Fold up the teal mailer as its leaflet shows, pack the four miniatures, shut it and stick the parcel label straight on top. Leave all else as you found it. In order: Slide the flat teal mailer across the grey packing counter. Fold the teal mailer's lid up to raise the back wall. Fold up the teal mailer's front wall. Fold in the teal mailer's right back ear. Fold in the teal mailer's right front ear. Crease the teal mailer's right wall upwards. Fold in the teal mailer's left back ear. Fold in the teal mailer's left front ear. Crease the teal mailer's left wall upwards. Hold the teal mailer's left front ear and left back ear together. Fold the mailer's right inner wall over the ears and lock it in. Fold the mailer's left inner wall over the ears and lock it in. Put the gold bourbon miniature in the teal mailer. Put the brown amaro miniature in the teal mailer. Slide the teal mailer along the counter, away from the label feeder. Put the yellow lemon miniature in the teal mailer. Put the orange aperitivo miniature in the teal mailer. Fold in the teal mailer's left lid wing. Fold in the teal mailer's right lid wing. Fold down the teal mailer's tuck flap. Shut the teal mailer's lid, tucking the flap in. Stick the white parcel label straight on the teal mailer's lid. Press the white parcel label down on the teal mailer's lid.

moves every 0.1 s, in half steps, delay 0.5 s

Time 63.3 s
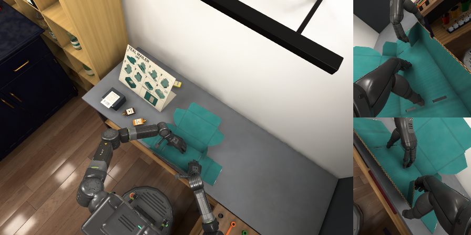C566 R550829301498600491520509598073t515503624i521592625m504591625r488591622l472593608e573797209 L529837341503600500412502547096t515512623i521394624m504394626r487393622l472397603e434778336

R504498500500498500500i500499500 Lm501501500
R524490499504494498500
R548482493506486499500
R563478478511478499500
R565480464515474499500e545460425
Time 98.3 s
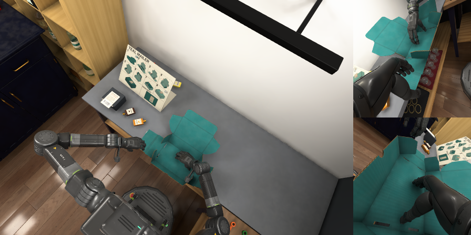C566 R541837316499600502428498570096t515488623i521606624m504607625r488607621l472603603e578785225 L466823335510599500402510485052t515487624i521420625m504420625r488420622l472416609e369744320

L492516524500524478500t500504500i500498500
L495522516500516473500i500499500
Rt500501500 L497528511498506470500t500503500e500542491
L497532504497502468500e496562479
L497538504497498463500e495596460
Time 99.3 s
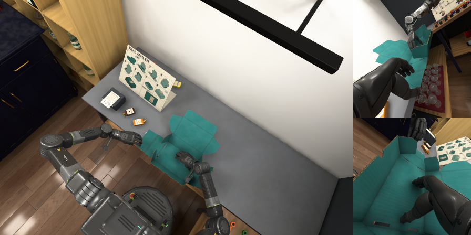C566 R541837316499600502428498570096t515488623i521606624m504607625r488607621l472603603e578786225 L463833345549587492414549514046t515484624i521422625m504423625r488422622l472420609e370759317

L502500499500500500500
hold
Rt500501500 L502498499
hold
hold
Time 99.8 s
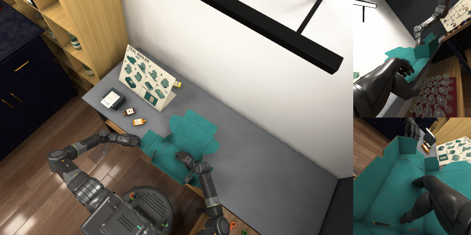C566 R541837316499600502428498570096t515488623i521606624m504606625r488607621l472603603e578786225 L462840345568573492427568508046t515484624i521422625m504423625r488422622l472420609e372779306

hold
Rm500497501
hold
hold
hold
Rm500496501
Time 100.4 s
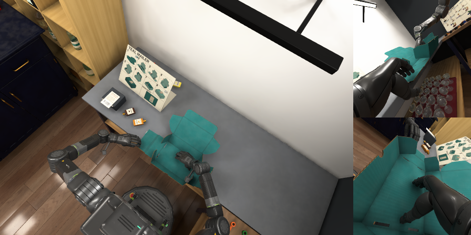C566 R541837316499600502428498570096t515488623i521606624m504606625r488607621l472603603e578785225 L462840345568573492427568508046t515484624i521422625m504423625r488422622l472420609e372779306

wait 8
Rt500502500
Rt500504500
Rm501496502
Rt500503501
Rt500501501
Rt500497500 L507498501
L520498499e509516495
Rt500496499 L533498499e514526493
Rt500497499 L539498498e517532489
Rt500499500 L535494498e515528490
L521484498e504514491
Rm500496501 L509474500500502500500e498500496
L506466503500504500500e498498501
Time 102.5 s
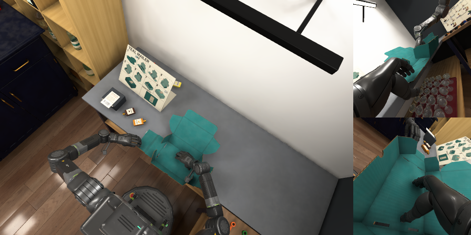C566 R541837316499600502428498570096t515490623i521606624m504606626r488607621l472603603e578785225 L464840345568573492427568508046t515484624i521422625m504423625r488422622l472420609e372780306

L512460505500508500500e505500504
L521452510500510500500e511506508
Rm500497501 L530442514500512500500e516508514
L536436517500512500500
L541434515500514500500
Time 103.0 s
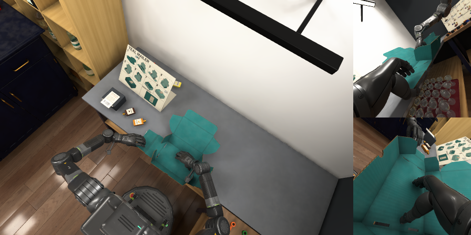C566 R541837316499600502428498570096t515488623i521606624m504606626r488607621l472603603e578786225 L470837345568573492427568509046t515484624i521422625m504423625r488422622l472420609e375785304

L545434508501516502500
L547436500502518504500
L552434491503516505500t499498500
L555438480501512506500t499497500
Rm500497501 L561444470503506510500e517476532
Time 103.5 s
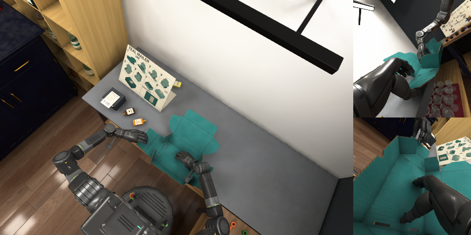C566 R541837316499600502428498570096t515488623i521606624m504606625r488607621l472603603e578786225 L476824348567573485429568515047t515485624i521422625m504423625r488422622l472420609e378785309

L567450461504502512500e517476532
L573458453506500512500t500497500
L577468449505500513500
L578478446505500509500
L574492448503498505500t500498500r500503500l500503500
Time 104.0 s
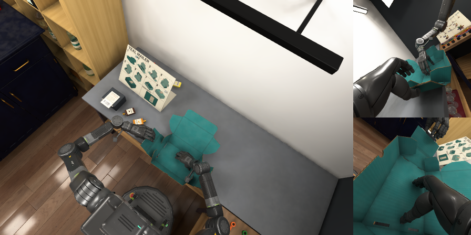C566 R541837316499600502428498570096t515488623i521606624m504606625r488607621l472603603e578786225 L488809346561576478428565525048t515485624i521422625m504423625r488422622l472420609e384781318

L567508452503498505500t501493500i500503500m500501500r500506500l500506500
L558520459503500510500t501492499i500504500m500502500
L546530467505500513500r500504500l500504500
L536536474507500517500t500494499i500504500m500503500r500504500l500503500e536500517
L527542479507500519500t500494499i500504499m500503499r500502500e532498515
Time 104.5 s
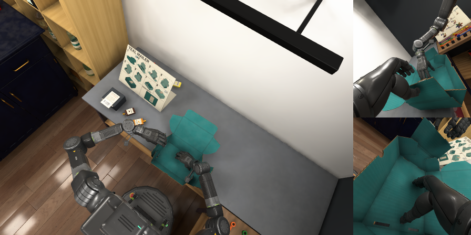C566 R541837316499600502428498570096t515488623i521606624m504606625r488607621l472603603e578786225 L504801336553583481422557528047t515484624i521422625m504423625r488422622l472420609e391778325

Rt501501500 L519544485507500519500t500494499i500504499m500504499r500503500l500503500e529500512
L513540491507500519500t500495499i500505499m500504499r500503500l500503500
Rt501501500 L508534494507500517500t500496500m500504500
Rt500502500 L505520497t500497500i500504500m500504500
Rt500502500 L496502502t500502501i500502500m500502500r500498500l500498500
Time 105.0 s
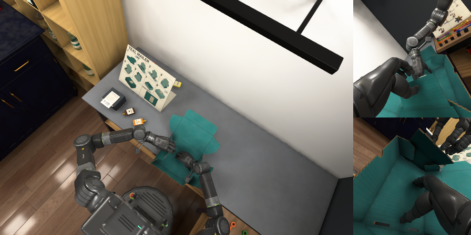C566 R541837316499600502428498570096t515488623i521606624m504606625r488607621l472603603e578786225 L517806327545588484417548530036t515476623i521427625m504425625r488428622l472426609e401781329

Rt500503500m500496501 L481474515499500498500t499513503i500497501m500499501
L462452527499500494500t498519504i500494501m500496501r500495500l500495500
Rt500503501 L441444542495500487500t499517503i500494501m500496501
L426452552492500480500t500507501i500496501m500496501r500497500l500497500
L418470558491500478500i500496500m500495500r500496500l500497500
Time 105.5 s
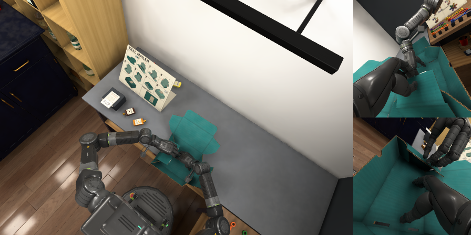C566 R541837316499600502428498570096t516488623i521606624m504607625r488607621l472603603e578786225 L520815325532594488412534532018t516465621i521433624m504431624r488432622l472430609e407781331

L416488559492500480500m500495500
L421508557494500485500t500502500i500495500m500493500r500495500l501495500
L434510550497500490500i500498500m500496500r500498500l501497500
Rt501501500m500496502 L455490535t500505499i500495500m499494500r500495500l500495500
L476462519499500498500i500496500e483472502
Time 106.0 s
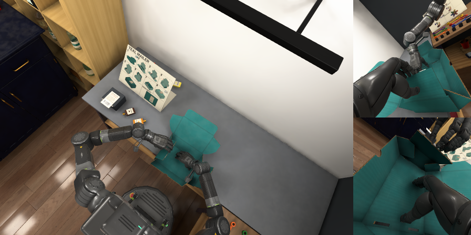C566 R541837316499600502428498570096t515491623i521606624m504607625r488607621l472603603e578786225 L509806332539591486414542531039t515482625i521428625m504428625r488427622l472425609e396776330

L488444508m500499500
L491448505t500501500i500499500m500502500
Rm500496501 L495468503
L498488501
hold
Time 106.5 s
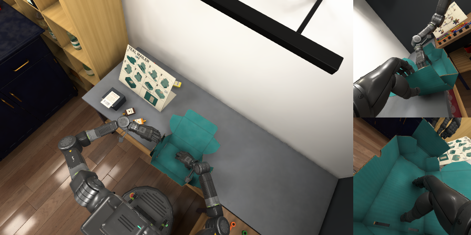C566 R541837316499600502428498570096t515492623i521606624m504606625r488607621l472603603e578786225 L492805344550585482420553528048t515484625i521423625m504419625r488422622l473420610e384773324

hold
hold
hold
hold
hold
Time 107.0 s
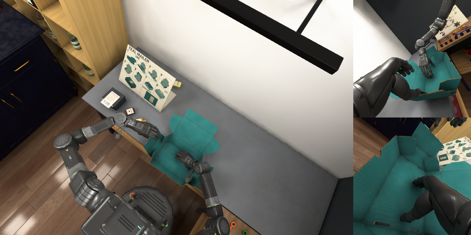C566 R541837316499600502428498570096t516492623i521606624m504606625r488607621l472603603e578785225 L490795346550585482420553528052t515487624i521419625m504419625r488419622l472418610e382768325

hold
Rt500501500
hold
hold
hold
hold
hold
Rt499500500
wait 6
Rm500497501
hold
hold
Rt500501500
hold
hold
hold
hold
Rt501500500
hold
hold
hold
hold
hold
R502496495 L516500496509504509500t500498500i500502500m500502500r500502500l500501500
R502478495 L533502494519510519500i500501500m500501500r500504500l500503500
R499456494496508497500t499498501 L552504491530514527500t500492500i500504500m500502500
R496436493497516499500t499496501m500501500 L560506489535516533500t500499500i500501500m501500500
R485418485497526499500m500503499 L562506488537518537500t500494500i500504500m500502500
R475410473497536499500 L560510489536518535500t500501500i500501500m500502500
R462426457496546497500 L554528492534514530500t500496500i500502500m500501500
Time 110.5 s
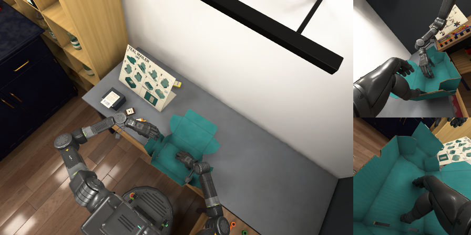C566 R541837315500600501428499570096t516492623i521606624m504605626r488607621l472603603e578785225 L491796345547587484419549532051t515486624i521420625m504420625r488420622l472418610e385768327

R453452443494552497500 L545552495528512524500t500502500i500499500m500501500
R444468435492556497500 L529578499516506514500i500499500m500501500
R444472436490558498500 L513592504i500499500
R452478446491558500500 L503588505
R463486459491558500500 L503574505i500501500
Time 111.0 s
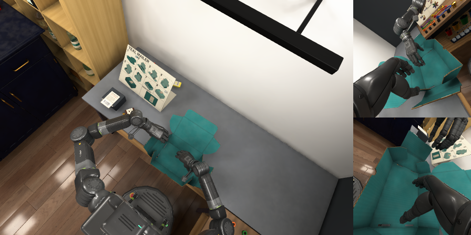C566 R539822313501600499441501580096t515488623i521606624m504606626r488607621l472603603e582781223 L504799345521598504416517551043t515481624i521424625m504422625r488423622l472420609e402769336

R477496474491558500500 L504556503e505516493
R490510485488554499500 L504542500t500498500i500503500m500503500r500503500l500502500
R499538494489546501500 L502522499t500497500i500502500m500501500l500503500
R502564499492536502500 Lt501491499i500504499m500502500r500505500l500506500
R503574501496520500500e484526486 Lt500496500i500504500m500504500l500503500
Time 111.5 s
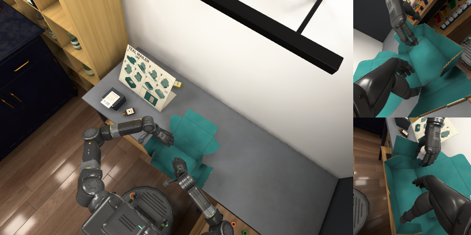C566 R527813298501600493483507598096t515488623i521606624m504606625r488607621l472603603e581784221 L510817346510598515418500557045t515483624i521423625m504423625r488423622l472420609e412775336

R502572499e491520482 Li500502500m500501500r500505500l500506500
R502558499e495514482 Lt500494499i500505500m500503500r500504500
R502546499 Lt500497500i500503500m500504500r500505500
R502536499 Lt500497500i500505500r500504500l501504500
R502530499t500502501i500498501m500497500r500497500l500499500 Lt500498501i500504500m500505500r500505500l501506500
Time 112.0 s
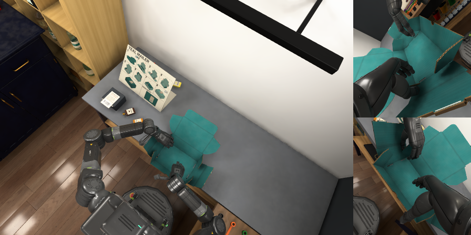C566 R524821295495599485528516595096t515488623i521606624m504606625r488607621l472603603e572792224 L510826346511598515418501557037t515478624i521427625m504425625r488427622l472425610e413778335

R501518502t500504501i500496501m500499500 Li500505500m500505500r500504500
R501508502t500502500i500495501m500498500l500498501 Lt500497500i500505500m500505500r500505500l500505500
R501506502t500502501i500499500m500499501r500495500l499499501 Lt499495500i500504500m500505500r500504500l500504500
R502506504t500509503i500501500m501497501r500494500l499499501 Li500505500m500505500r500505500l500505500
R503506505t500517504i500499500m501495501 Lt500495500i500505500m500505500r500504500
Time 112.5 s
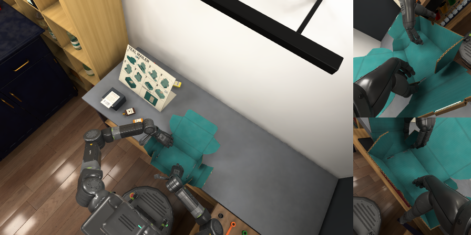C566 R524833295496599484528516595096t515488623i521606624m504606625r488607621l472603603e571795221 L510826346511598515418501557028t515474624i521431625m504430625r488433622l472430610e413778335

R503508505t500520504i500496501m501495501r500498500 Lt500495500i500505500m500505500r500505500l500505500
R503508505 Lt500495500i500505500m500505500r500506500l500506500
R502508504t500511501i500495501m500496501r500497500l500499501 Lt500495500i500505500m500505500r500506500l500506500
R502508504t500504500i500498500m500498500 Lt500495500i500505500m500505500r500505500l500505500
R503508505t500496499i500502499m500501500 Li500505500m500505500
